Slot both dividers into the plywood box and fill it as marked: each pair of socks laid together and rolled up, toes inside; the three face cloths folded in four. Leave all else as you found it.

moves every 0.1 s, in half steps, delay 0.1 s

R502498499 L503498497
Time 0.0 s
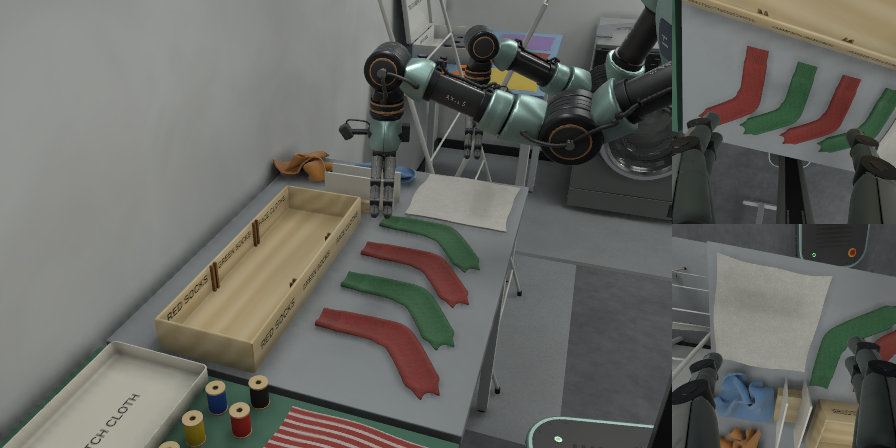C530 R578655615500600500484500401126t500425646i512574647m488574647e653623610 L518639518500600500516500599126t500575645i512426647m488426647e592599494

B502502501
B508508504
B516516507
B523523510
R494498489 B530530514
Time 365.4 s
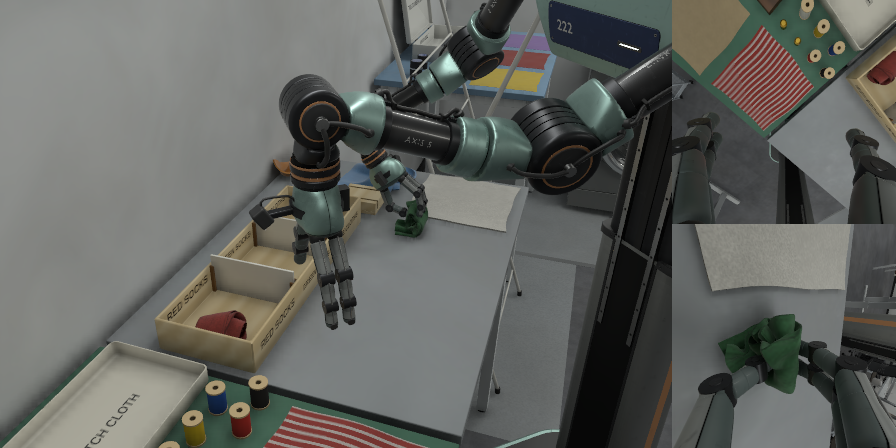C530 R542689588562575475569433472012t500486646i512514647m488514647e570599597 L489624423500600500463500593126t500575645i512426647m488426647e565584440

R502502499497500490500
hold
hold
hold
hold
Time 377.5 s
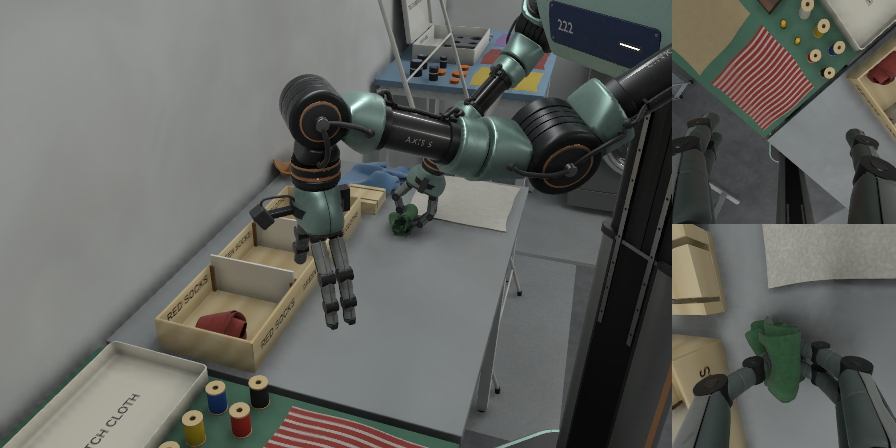C530 R539693589467594513587535466015t500484644i512516645m488516645e611584609 L489624423500600500463500593126t500575645i512426647m488426647e565584440

R503472495
R503468495501504502500
R503466495501504502500
R500462490500508500500
R494458484499510498500
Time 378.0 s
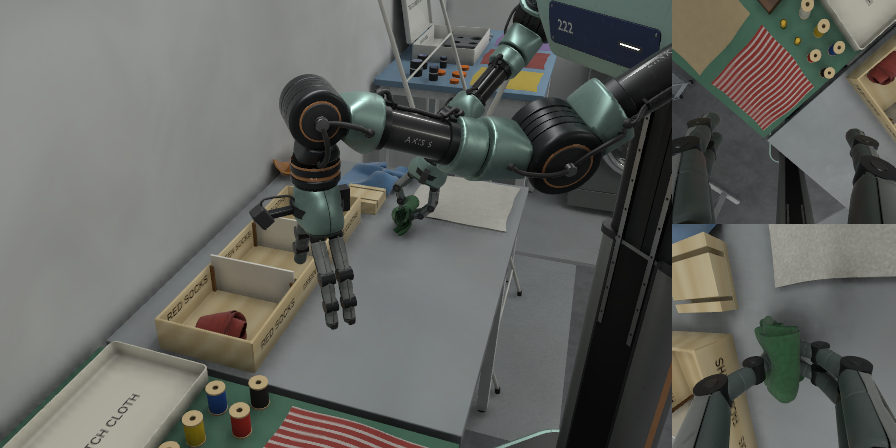C530 R539686589467593514586536464015t500484644i512516645m488516645e610580613 L489624423500600500463500593126t500575645i512426647m488426647e565584440

R486456477499514498500
R480454470500520497500
R475452461499524496500
R470450455497528497500
R469456456497528497500
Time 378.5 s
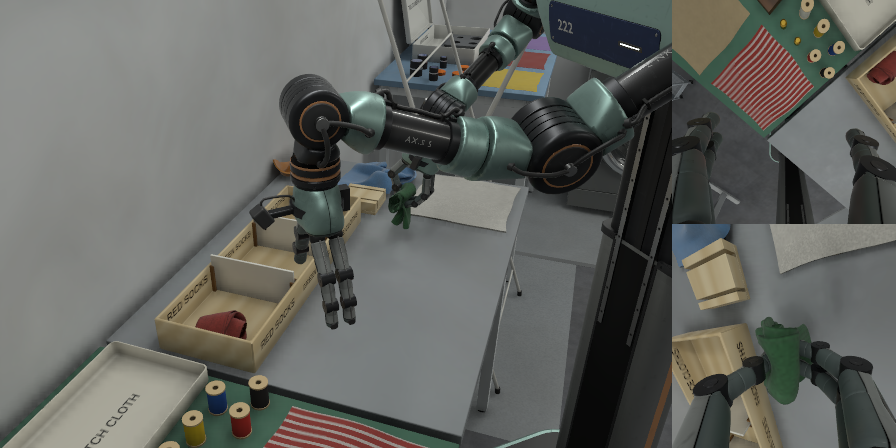C530 R534673581473594518579533448015t500484644i512516645m488516645e603581614 L489624423500600500463500593126t500575645i512426647m488426647e565584440

R469460456497528497500
R470468457497528497500
R468476459496528498500
R466478458496526498500
R464478457496528498500
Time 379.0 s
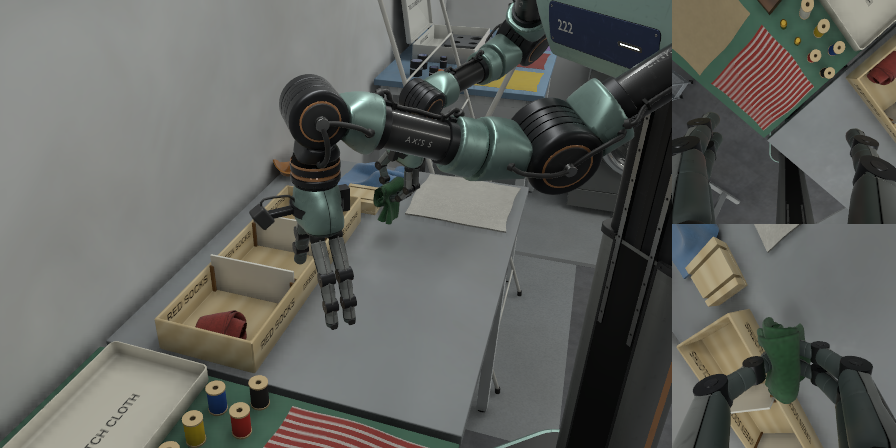C530 R526665570480596521565529430015t500484644i512516645m488516645e600592605 L489624423500600500463500593126t500575645i512426647m488426647e565584440

R463482458494528499500
R460482458493530498500
R457482458495530497500
R457484458496530498500t500505499
R457488460496530498500
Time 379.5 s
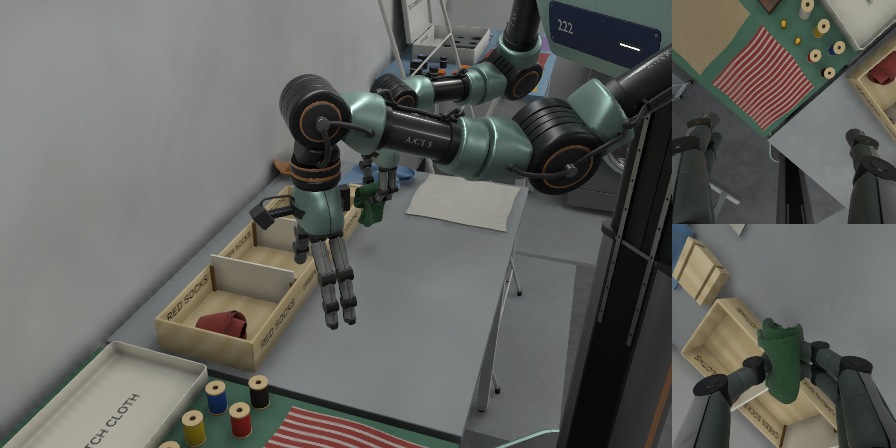C530 R513660558489597521542524412014t500485644i512516645m488516645e588608584 L489624423500600500463500593126t500575645i512426647m488426647e565584440

R458490465497530497500
R458490468499530498500t500506498i500496499m500495499
R457492470499530498500
R456496475499530498500i500495499
R454498479500530500500
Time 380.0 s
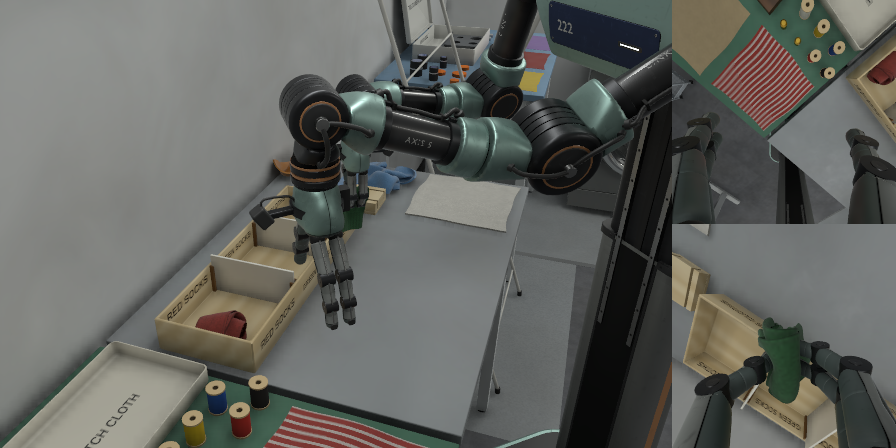C530 R501658549497598521516521404014t500485644i512516646m488516646e573612569 L489624423500600500463500593126t500575645i512426647m488426647e565584440

R452500483503530500500m500495499
R448502484503530500500
R444502486503530500500t500506498
R444504489503530500500m500494498
R448504491504528502500
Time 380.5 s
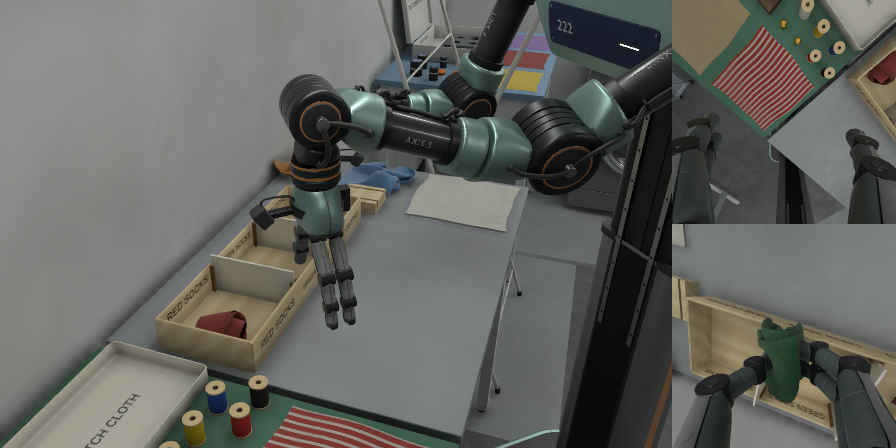C530 R486659544504597523488523403013t500485644i512515646m488516646e557610558 L489624423500600500463500593126t500575645i512426647m488426647e565584440

R450506492504526502500
R458508496504520502500
R465508498501516502500
R474512500501512502500
R481516503501508502500
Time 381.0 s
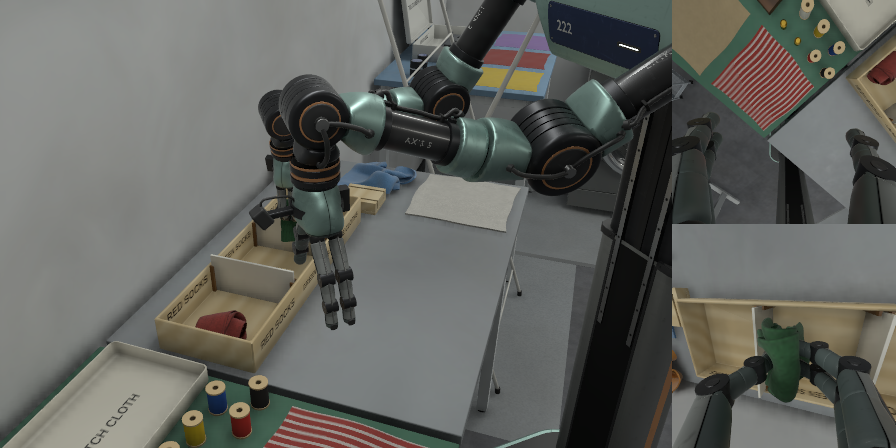C530 R474662543509597524469526408013t500485644i512515646m488516646e545604552 L489624423500600500463500593126t500575645i512426647m488426647e565584440

R487522503
R487528503498502501500
R488534502498502501500
R492534499
R497532497501502502500
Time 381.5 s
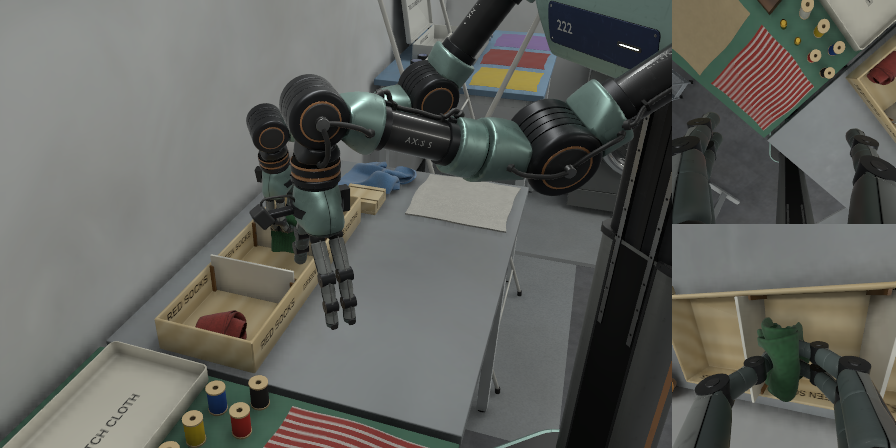C530 R469670544509597524466526410013t500485644i512515646m488516646e540602550 L489624423500600500463500593126t500575645i512426647m488426647e565584440

R501530494
R502530493498500501500
R502526493497500503500
R498520491494500502500
R498516488493500504500
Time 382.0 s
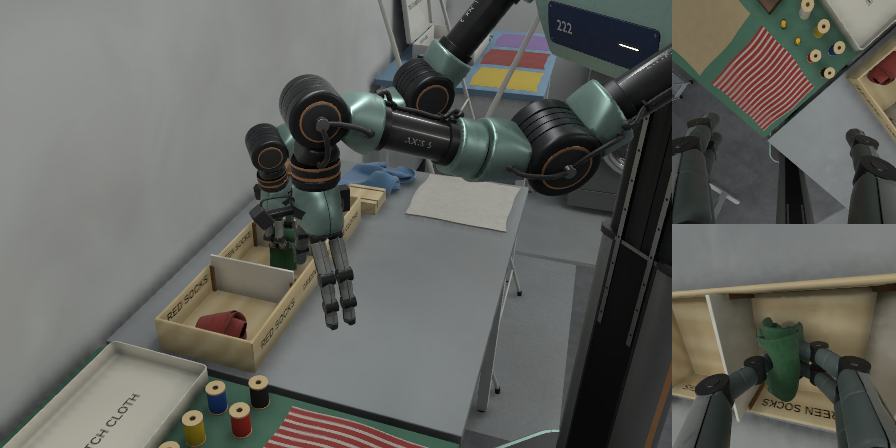C530 R469679542509597523465524410013t500485644i512515646m488516646e538600548 L489624423500600500463500593126t500575645i512426647m488426647e565584440

R498514488491500505500
R500512487487500506500
R499508486482500507500
R497508484482500507500
R494506484481500508500
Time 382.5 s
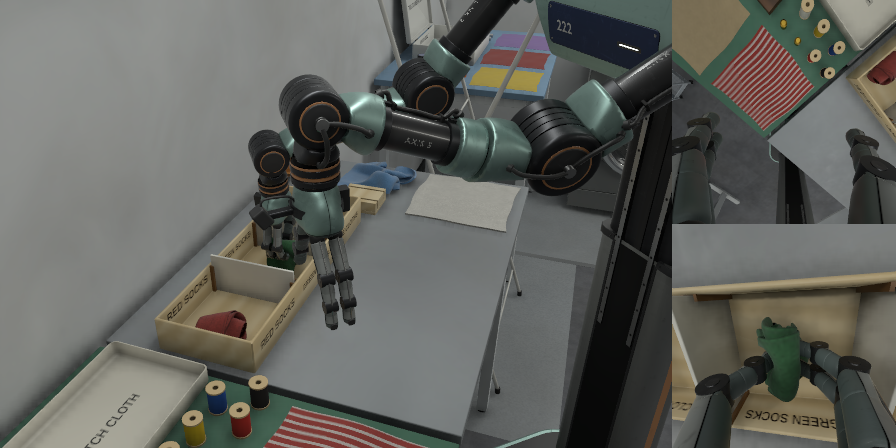C530 R467683539505599513464513408013t500485644i512515646m488516646e539601549 L489624423500600500463500593126t500575645i512426647m488426647e565584440

R497506484479500509500t500506498
R497506484476500509500
R497506484475500510500i500495498
R499504486475500510500
R497504487473500512500
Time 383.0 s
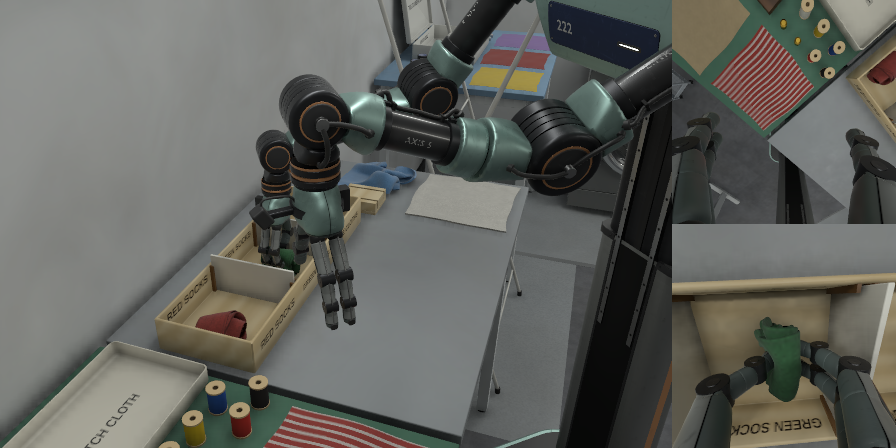C530 R465686534496599490464489407013t500486644i512515646m488516646e543603556 L489624423500600500463500593126t500575645i512426647m488426647e565584440

R497504487474500509500
R497504487474500509500
R500504487475500510500
R501504489475500510500
R498502491479500509500
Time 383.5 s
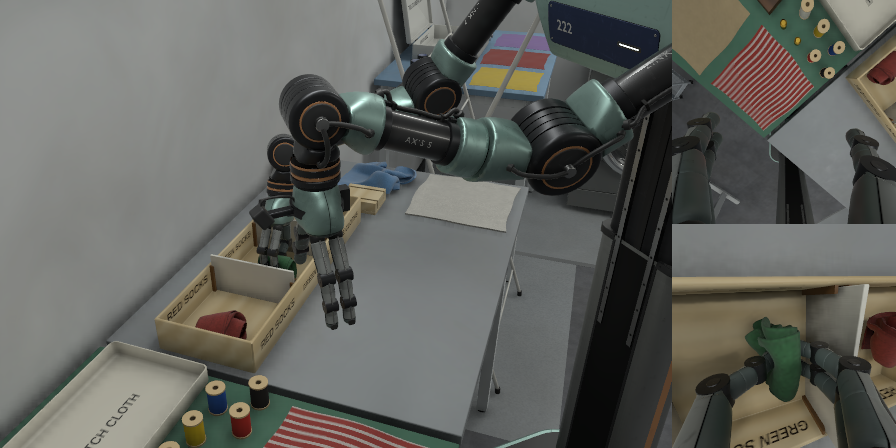C530 R464688530488594469466467412013t500486644i512515646m488516646e545604560 L489624423500600500463500593126t500575645i512426647m488426647e565584440

R501502494484500506500
R502500496490500503500
hold
hold
hold
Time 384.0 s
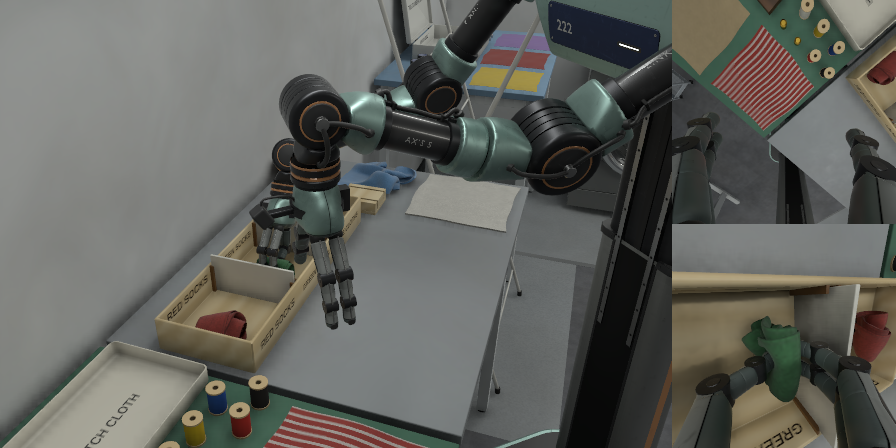C530 R463688528484589457468454417013t500486644i512515646m488516646e545604563 L489624423500600500463500593126t500575645i512426647m488426647e565584440

R503498497498500501500
R502500496497500503500
R502500496496500501500
R502500496496500501500
Rt500505499i500496499m500495499
R503498500503500500500t500504499
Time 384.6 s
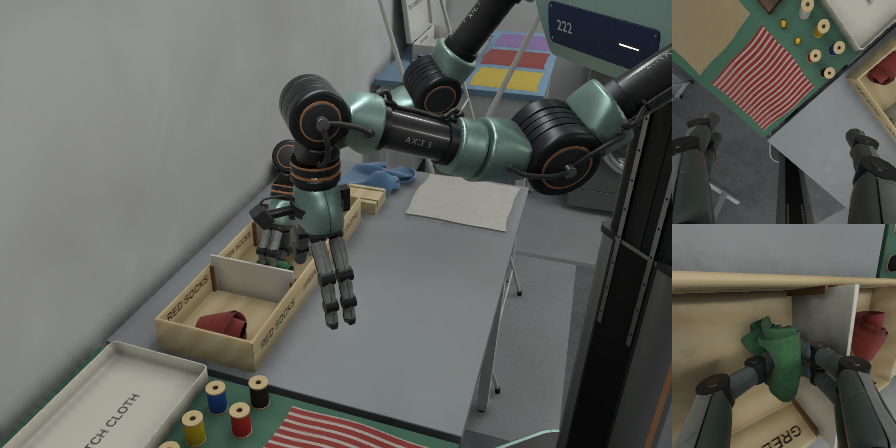C530 R463689528483588455468452418013t500486644i512515646m488516646e545604562 L489624423500600500463500593126t500575645i512426647m488426647e565584440

R504496502506500498500t500502499i500498499m500497499
R505496503507500496500t500497501i500501500m500501500
R505496503509500498500t500492501i500506500m500505500
R505496503509500498500i500504500
R507498505507500496500t500490500i500508500m500508500
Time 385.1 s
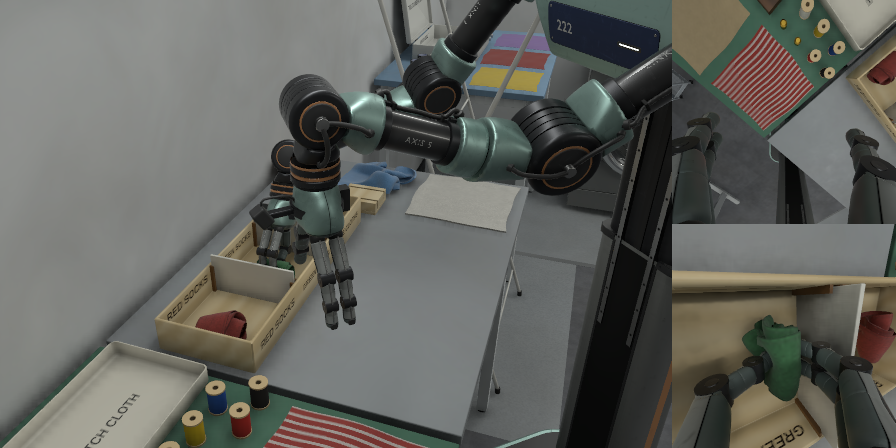C530 R463689529484590460468457416019t500482645i512518646m488518647e545604562 L489624423500600500463500593126t500575645i512426647m488426647e565584440

R505496506506500498500t500494500i500504500m500504500
R505496506506500498500t500495500i500505500m500505500
R506498508t500497500i500504500m500504500
R506496508504500499500
R508496509t500498500i500503500m500503500
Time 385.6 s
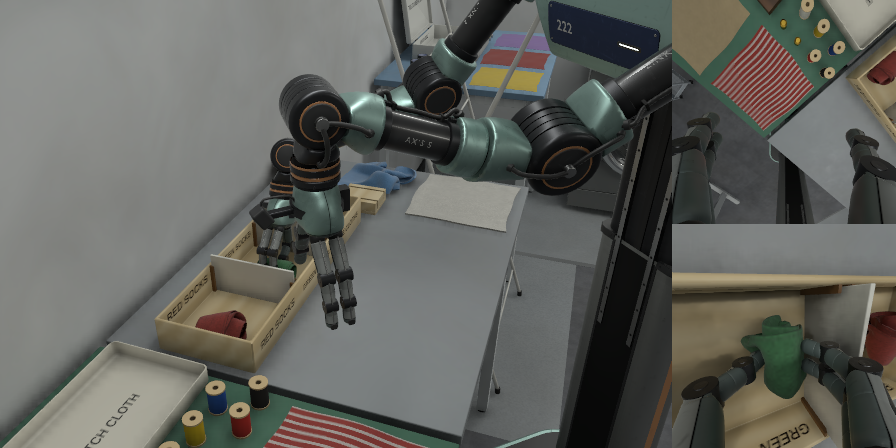C530 R464689531487593465467463413038t500472646i512527647m488527647e545604562 L489624423500600500463500593126t500575645i512426647m488426647e565584440

R506496508504500499500
R506496508504500499500
R504492505506500498500
R504488505507500496500t500499500
R503484500509500498500
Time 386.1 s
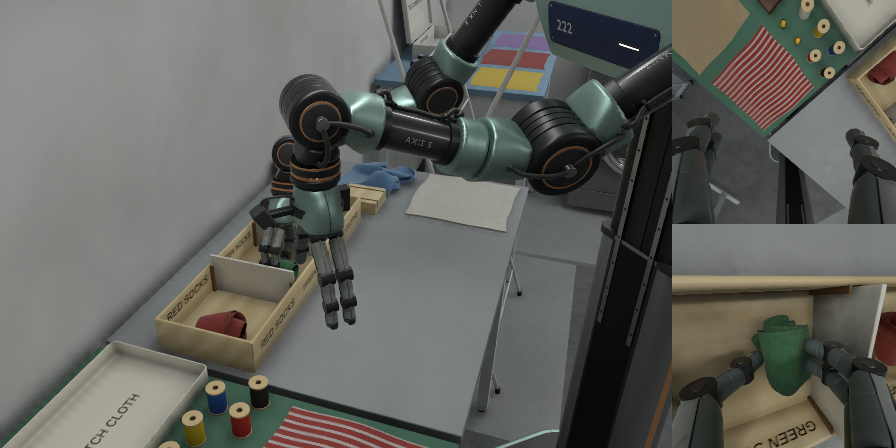C530 R465689533488594469466467412041t500470646i512529647m488529647e546604562 L489624423500600500463500593126t500575645i512426647m488426647e565584440

R503482500510500497500
R504480499507500496500
R503478500506500498500
R503480500506500498500
R502480499506500498500
